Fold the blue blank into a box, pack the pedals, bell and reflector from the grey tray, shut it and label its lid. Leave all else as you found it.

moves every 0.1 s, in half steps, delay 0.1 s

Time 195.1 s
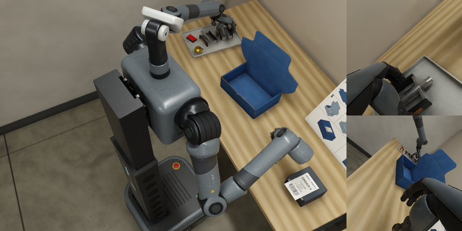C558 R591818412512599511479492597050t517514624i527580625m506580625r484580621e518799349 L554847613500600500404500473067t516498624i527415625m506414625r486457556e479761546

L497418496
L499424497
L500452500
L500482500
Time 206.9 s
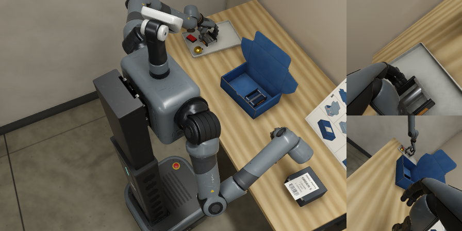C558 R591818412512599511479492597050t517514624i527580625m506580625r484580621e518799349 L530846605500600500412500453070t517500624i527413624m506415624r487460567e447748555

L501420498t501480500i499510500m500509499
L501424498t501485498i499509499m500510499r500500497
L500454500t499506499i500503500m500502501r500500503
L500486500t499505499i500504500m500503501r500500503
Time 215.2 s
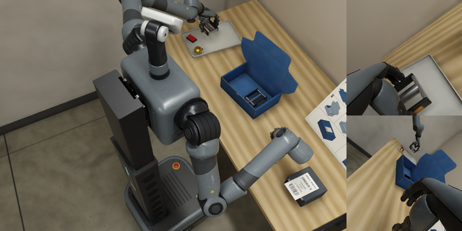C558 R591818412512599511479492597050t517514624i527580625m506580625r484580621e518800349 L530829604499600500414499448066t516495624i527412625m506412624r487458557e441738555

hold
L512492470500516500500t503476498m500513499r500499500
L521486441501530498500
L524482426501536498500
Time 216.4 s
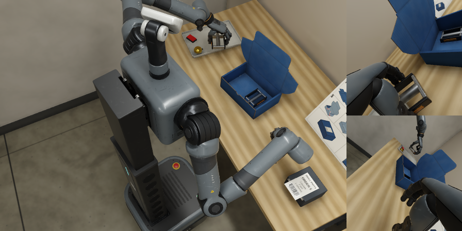C558 R591818412512599511479492597050t517514624i527580625m506580625r484580621e518800349 L541824569500600500400500507066t518495624i527412625m506413625r486457557e441733555

L515498431500536500500e519506503
L516498429500538500500e517504502
L518498428498536499500e523508503
L525498425498536499500
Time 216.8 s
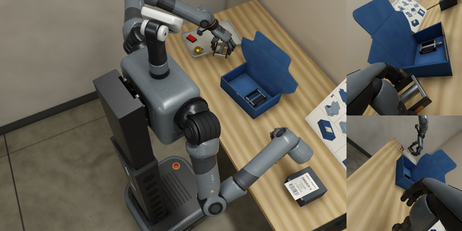C558 R591818412512599511479492597050t517514624i527580625m506580625r484580621e518799349 L544824554500600501406500534066t518495624i527412625m506413625r486457557e444733555

L529500425500536500500
L536500421500536500500
L542498418500536500500
L546500416500536500500e560520498
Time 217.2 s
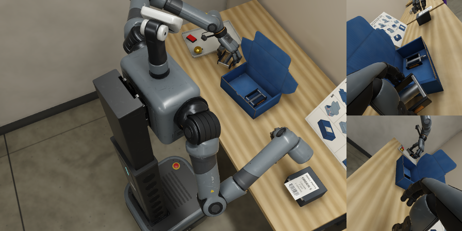C558 R591818412512599511479492597050t517514624i527580625m506580625r484580621e517799349 L551824538500600500418500558066t518495624i527412625m506413625r486457557e452737556

L549500413498536499500t500476498e569520494
L552500412498536499500e576522489
L551500418501532498500
L530500448501520498500
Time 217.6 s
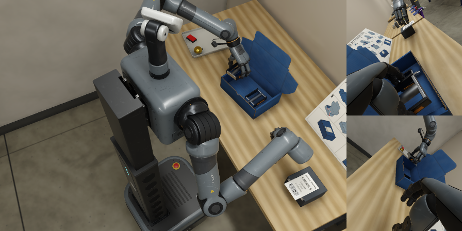C558 R591818412512599511479492597050t517514624i527580625m506580625r484580621e518799349 L562825519500600500437500577066t517495624i527412625m506412625r486457557e467742555

L510498482
hold
hold
hold
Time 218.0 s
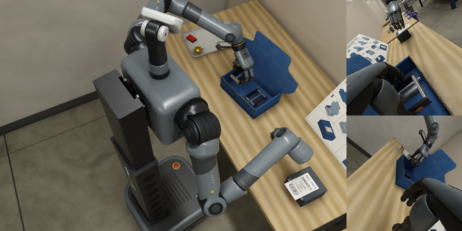C558 R591818412512599511479492597050t517514624i527580625m506580625r484580621e518800349 L565825515500600500441500581066t516495624i527412625m506412625r486457557e473744553

hold
L501536498
L501572498
L498586499t503476499m500513498
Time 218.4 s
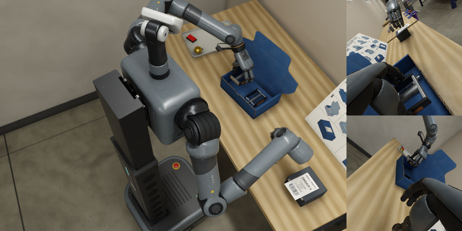C558 R591818412512599511479491597050t517514624i527580625m506580625r484580621e518800349 L565830514500600500441500581066t516495624i527412625m506412625r486457557e473745553

L500576500
L498564499e516528488
L498550499500500500500e513522489
L500536500
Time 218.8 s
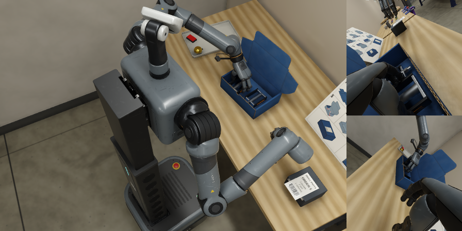C558 R591818412512599511479492597050t517514624i527580625m506580625r484580621e518800349 L565845515500600500441500581066t517495624i527412625m506413625r486457557e476754550

L500526500
L500514500
hold
L500498500
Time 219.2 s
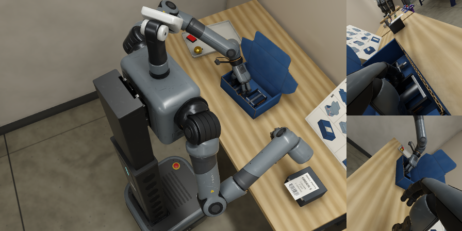C558 R591818412512599511479492597050t517514624i527580625m506580625r484580621e518799349 L564851515500600500441500581066t517495624i527412625m506413624r486457557e478758548

hold
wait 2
Lt500488500i500506500m500506499
Lt500501500i500501500m500501500
Li500499500m500499500
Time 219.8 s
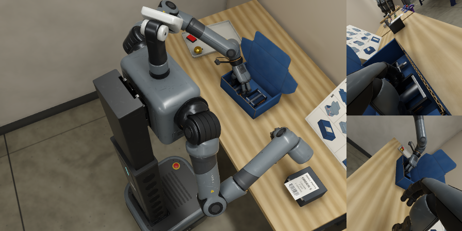C558 R591818412512599511479492597050t517514624i527580625m506580625r484580621e518799349 L565850515500600500441500581067t517496624i527412625m506412624r486457557e478758548

Lt500501500i500498500m500498500
Lt500501500i500497500m500497500
Lt500502500i500497500m500497500
Lt500503500i500497500m500496500
Lt500502500m500497500
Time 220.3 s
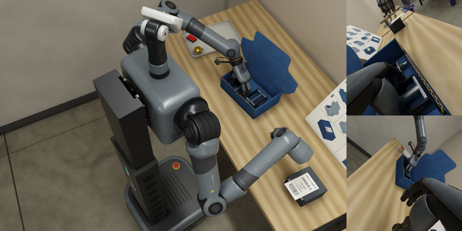C558 R591818412512599511479492597050t517514624i527580625m506580625r484580621e518799349 L565850515500600500441500581073t517499624i528409625m506410625r486457557e477758548

Lt501500500
Lt500499500
hold
Li500499500
Lm500499500r500502504
Lr500501505
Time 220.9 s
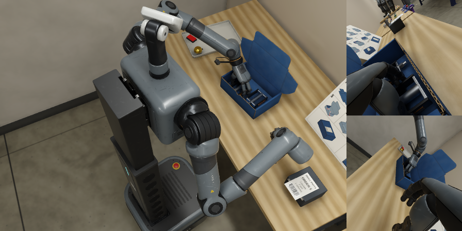C558 R591818412512599511479492597050t517514624i527580625m506580625r484580621e518799349 L565850515500600500441500581077t517500624i528407625m506407625r486457557e477758548

L500488500r500501505
L500466500r500501505
L500440500r500501504
L497424501t500501500r500501504
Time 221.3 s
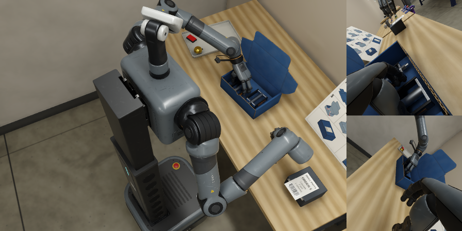C558 R591818412512599511479492597050t517514624i527580625m506580625r484580621e518799349 L565845515500600500441500581077t517500624i528407625m506406625r487459563e477756549

L499416502e487448516
L500414500
L500432500r500500501
L500468500
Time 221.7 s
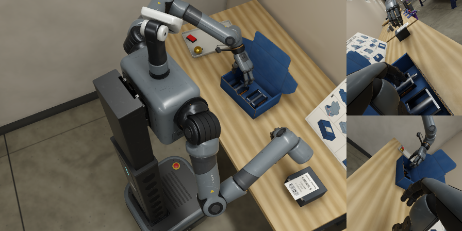C558 R591818412512599511479492597050t517514624i527580625m506580625r484580621e518799349 L565828515501600500441500581078t517501624i528407625m506406625r487460566e473746552

hold
L500502500
hold
hold
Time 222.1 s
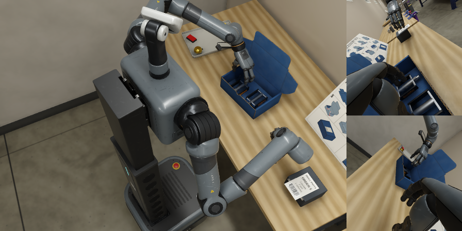C558 R591818412512599511479492597050t517514624i527580625m506580625r484580621e518799349 L565825515500600500441500581078t517501624i528407625m506406625r487460567e473744553

L484498525500484500500t500497500i500503500m500503500
L467496553502468501500t500495500i500505500m500505500
L459496564500462500500m500505500
L460496562500464500500t500495500i500505500m500505500
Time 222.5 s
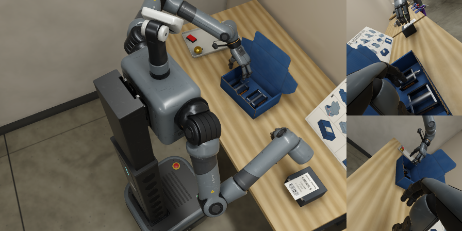C558 R591818412512599511479491597050t517514624i527580625m506580625r484580621e518799349 L560825522500600501430500571071t517498624i528410625m506410625r487460567e467742554

L461496563499462502500t500496500i500505500m500505500
L464496562499462502500t500495500e448470504
L468496560500462500500i500501500m500502500
L470496559502462501500t500489500i500505500m500505499r500500498
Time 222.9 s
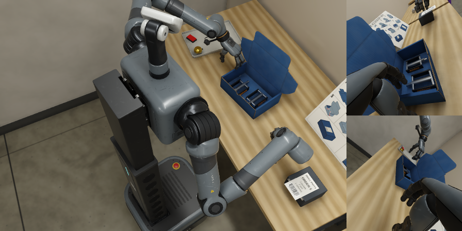C558 R591818412512599511479491597050t517514624i527580625m506580625r484580621e518799349 L552824535500600500413500549061t517493624i527415625m506415625r487460567e455737556

L470498559502462501500t500498500i500501500m500501500r500501500
L473498558500462500500t500501500i500499500m500499500
L477500556500462500500i500498500r500500501
L482500554500462500500
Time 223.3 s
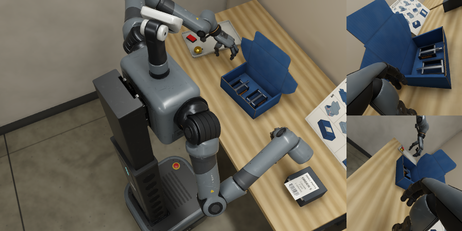C558 R591818412512599511479492597050t517514624i527580625m506580625r484580621e517799349 L546823548500600500402500522057t517489624i527416625m506416624r487460566e445734556

L485498553500462500500
L487498554500462500500
L488500552500462500500
L489502551500462500500
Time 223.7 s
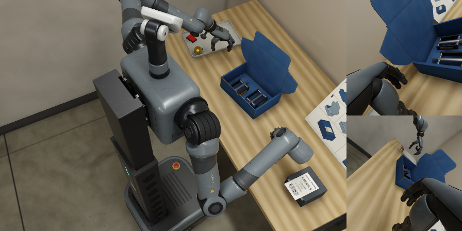C558 R591818412512599511479492597050t517514624i527580625m506580625r484580621e517799349 L543823559500600500400500494059t517491624i527416625m506415624r487460567e440734555

L486502547500462500500
L483502543502462501500
L478504540502462501500
L476506537500462500500
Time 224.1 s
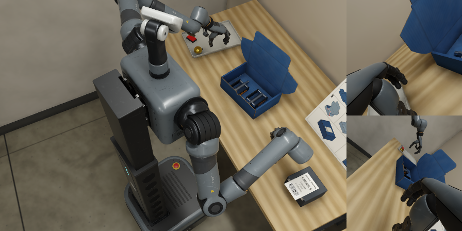C558 R591818412512599511479492597050t517514624i527580625m506580625r484580621e517799349 L540823569500600501406500467059t517491624i527416625m506415624r487460567e436736554

L471508532500462500500
L469510529500462500500
L464512524500462500500
L461512522499462502500e488498498
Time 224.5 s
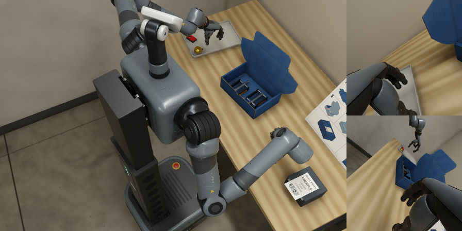C558 R591818412512599511479492597050t517514624i527580625m506580625r484580621e517799349 L533825576500600500419500442059t517491624i527416625m506415624r487460567e433738553

L458512518499462502500e488494496
L456514517500462500500e486498497
L455516516500462500500e486500497
L456514515500462500500e488500498
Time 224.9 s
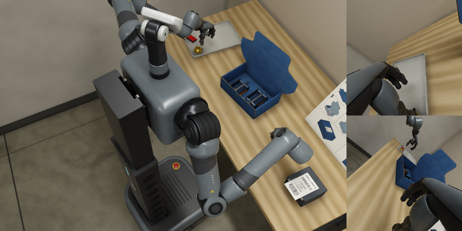C558 R591818412512599511479492597050t517514624i527580625m506580625r484580621e518799349 L524828580500600500439500421059t517491624i527416625m506415624r487460567e429738552

L457514516500462500500e492500498
L457514516501466503500
L474508511501478503500
hold
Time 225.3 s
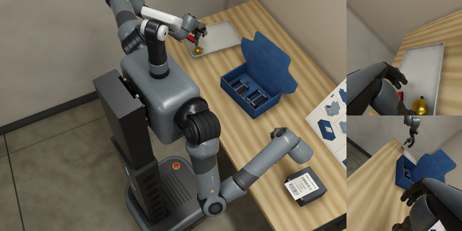C558 R591818412512599511479492597050t517514624i527580625m506580625r484580621e518799349 L515831584500600500461500408059t517491624i527416625m506415624r487460567e427737551

L500500500
hold
L500506500
L501538498
L502568496498500499500
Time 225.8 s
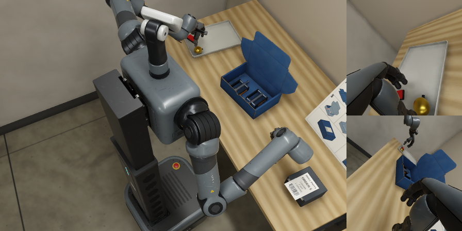C558 R591818412512599511479492597050t517514624i527580625m506580625r484580621e517799349 L515831584500600500462500407059t517491624i527416625m506415624r487460567e427738551

L502572496
L501558498
L501546498
L499538497
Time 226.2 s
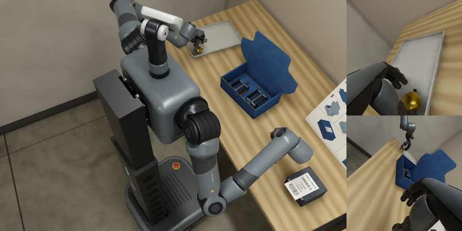C558 R591818412512599511479492597050t517514624i527580625m506580625r484580621e517799349 L515845583500600499462499407059t517491624i527416625m506415624r487460567e430747552

L500522500
L500508500
hold
hold
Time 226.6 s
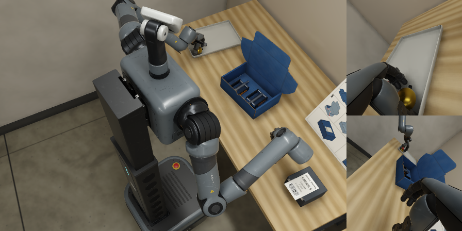C558 R591818412512599511479491597050t517514624i527580625m506580625r484580621e517799349 L515850583500600500462500407059t517491624i527416625m506416624r487460567e432751551

Lt500495500i500505500m500505501
hold
Lt500495500
Lt500496500i500505500m500505500
Lt500496500i500505500m500505500
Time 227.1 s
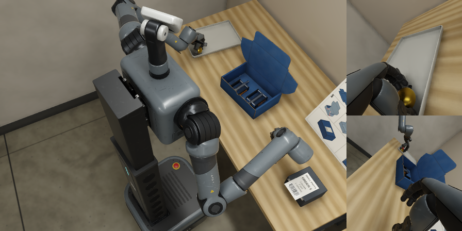C558 R591818412512599511479492597050t517514624i527580625m506580625r484580621e517799349 L515850583500600500462500407051t517487624i527420625m506419625r487460567e432751551

Lt500496500i500505500m500505500
Lt500496500i500505500m500505500
Lt500496500i500505500m500505500
Lt500501500i500501500m500505500
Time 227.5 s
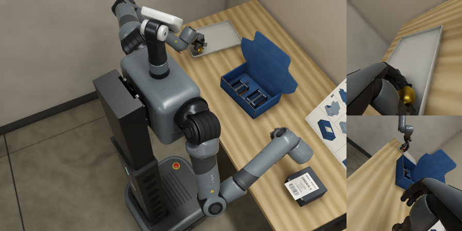C558 R591818412512599511479492597050t517514624i527580625m506580625r484580621e517799349 L515850583500600500462500407042t517483624i526425625m506424625r487460567e432751551

Lm500505500
Lt500498500i500502500m500501500
Lt500493499i500504499r500500499
Lt500488498i500505499m500502499r500500497
Lt501487498i500506499m500504499
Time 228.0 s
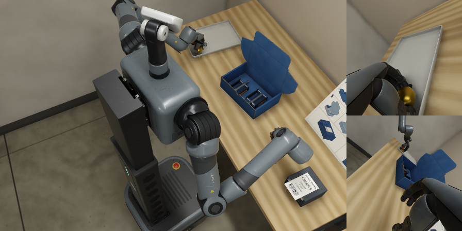C558 R591818412512599511479492597050t517514624i527580625m506580625r484580621e517799349 L515850583500600500462500407040t517483624i526426625m506427625r487460567e432751551

Lt501489498r500500497
Li499507499m500505499r500500497
Lr500500497
Lr500500497
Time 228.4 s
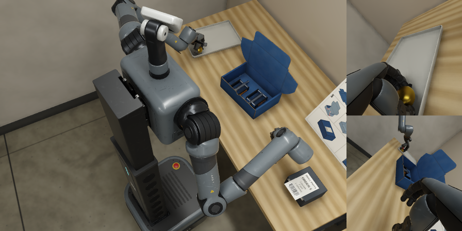C558 R591818412512599511479492597050t517514624i527580625m506580625r484580621e517799349 L515850583500600500462500407038t517481623i526426625m506427624r487460563e432751551

hold
Lr500499497
hold
hold
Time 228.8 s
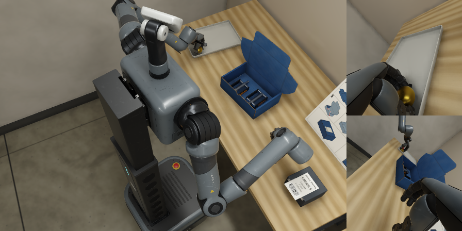C558 R591818412512599511479492597050t517514624i527580625m506580625r484580621e517799349 L515850583500600500462500407038t516482623i526427625m506427624r487459559e432751551

Lr500499498
hold
L498492499
L498476499
L502452501
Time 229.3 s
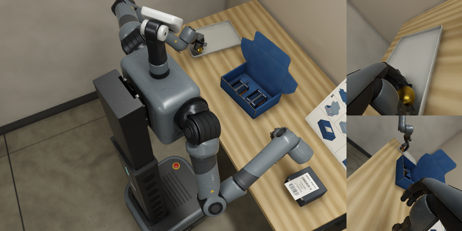C558 R591818412512599511479492597050t517514624i527580625m506580625r484580621e517799349 L515849583500600500462500407038t516482623i526427625m506427624r487458557e431751551

L500434500
L500424500e484442500
L500420500
L500438500
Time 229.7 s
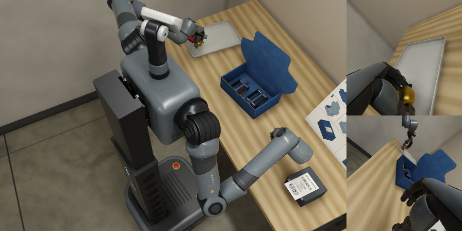C558 R591818412512599511479492597050t517514624i527580625m506580625r484580621e518800349 L515835583500600500462500407038t516482623i526427625m506427624r487458557e429742552

L500468500
L500494500
hold
hold
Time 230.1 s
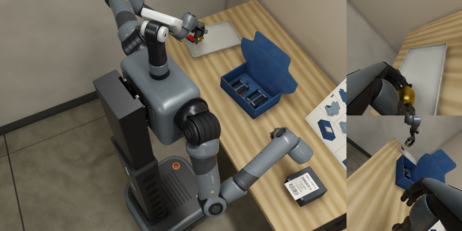C558 R591818412512599511479492597050t517514624i527580625m506580625r484580621e518800349 L515829583500600500462500407038t516482623i526427625m506427624r487458557e427736551

Lt502489499r500499500
L503498499500504500500
L519496494500516500500
L536492488500530500500
L544490483501538498500
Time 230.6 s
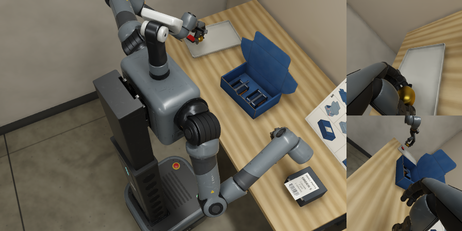C558 R591818412512599511479492597050t517514624i527580625m506580625r484580621e518800349 L517829583500600500458500409038t517482624i526427625m506427624r486457557e427737551

L544490483501538498500
L544488483501538498500
L543488484500538500500
L541490483500538500500
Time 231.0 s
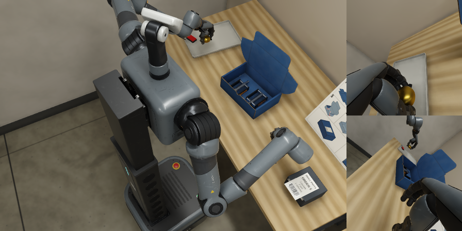C558 R591818412512599511479492597050t517514624i527580625m506580625r484580621e518800349 L526826579500600500434500425038t517482624i526427625m506427624r486457557e429738552

L541490479498538499500
L536492476499538497500
L533492472501538498500
L529492468500536500500e518490505
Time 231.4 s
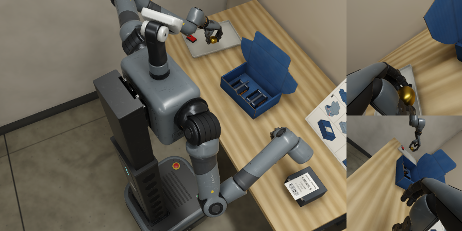C558 R591818412512599511479492597050t517514624i527580625m506580625r484580621e518800349 L535825575500600500416500446038t517482624i526427625m506427624r486457557e433738553

L526494464500538500500e518490505
L523496462501538498500e516488504
L518498458498538499500e514490503
L516496454498538499500e514488503
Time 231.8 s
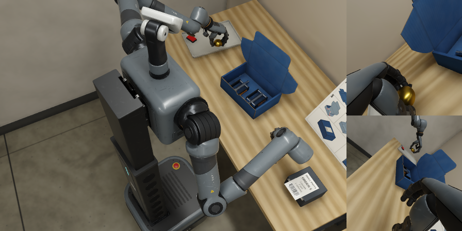C558 R591818412512599511479492597050t517514624i527580625m506580625r484580621e518799349 L540824567500600500404500472038t517482624i526427625m506427624r486457557e437736554

L511498449500538500500
L511498449500538500500
L514500449500538500500
L519500449500538500500
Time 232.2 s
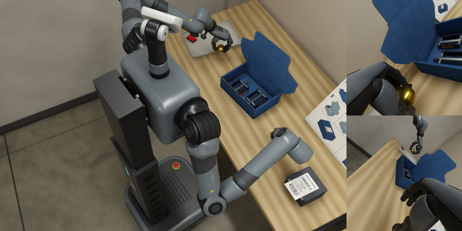C558 R591818412512599511479492597050t517514624i527580625m506580625r484580621e517799349 L543823557500600500400500500038t517482624i526427625m506427624r486457557e440734555

L521498448500538500500
L525498450500538500500
L530500448500538500500
L535500448500538500500
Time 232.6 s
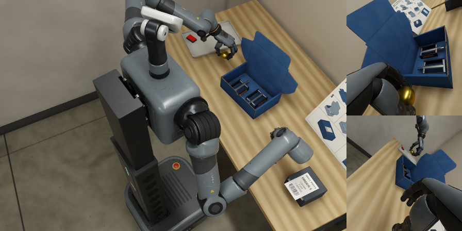C558 R591818412512599511479492597050t517514624i527580625m506580625r484580621e518799349 L548823546500600500404500527038t517482624i526427625m506427624r486457557e447734556

L540500447501538498500
L546500448499538497500e557518499
L551500448498538499500e564520496
L553498449500538500500e568526491
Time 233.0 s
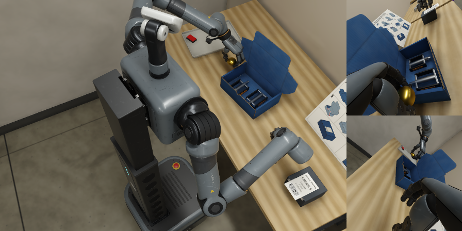C558 R591818412512599511479492597050t517514624i527580625m506580625r484580621e518799349 L556824535500600500415500553038t517482624i526427625m506427624r486457557e458737556

L554500447500538500500e568530487
L554500447500538500500e569528482
L549500451501534498500e570524479
L530500471501522498500
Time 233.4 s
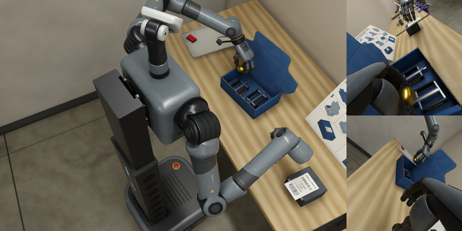C558 R591818412512599511479492597050t517514624i527580625m506580625r484580621e517799349 L568824523500600499434500575038t517482624i526427625m506427624r486457557e473743553

L510500490
L500500500
hold
hold
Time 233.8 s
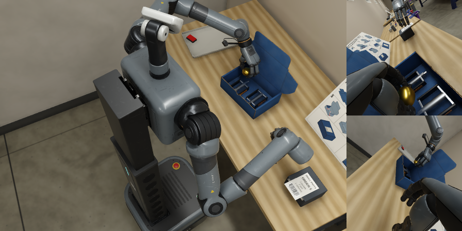C558 R591818412512599511479492597050t517514624i527580625m506580625r484580621e518799349 L572824519500600500442500581038t517482624i526427625m506427624r486457557e478745551

hold
L500538500
L498576499
L496586498
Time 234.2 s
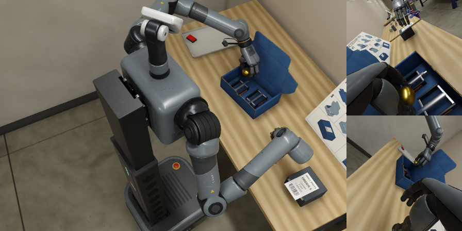C558 R591818412512599511479491597050t517514624i527580625m506580625r484580621e518799349 L572827520500600500441500581038t517482624i526427625m506427624r486457557e479746551

L500568500
L500550500e513524489
L500536500
L500518500
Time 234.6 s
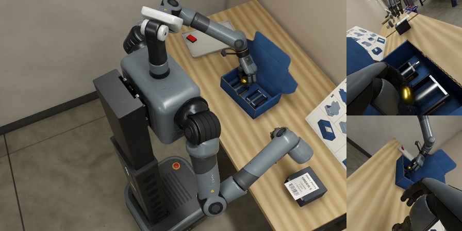C558 R591818412512599511479492597050t517514624i527580625m506580625r484580621e518799349 L572842520500600500441500581038t517482624i526427625m506427624r486457557e481755548

hold
hold
hold
Lt500494499i500503499m500502499
Lt499500500i500501500m500501500
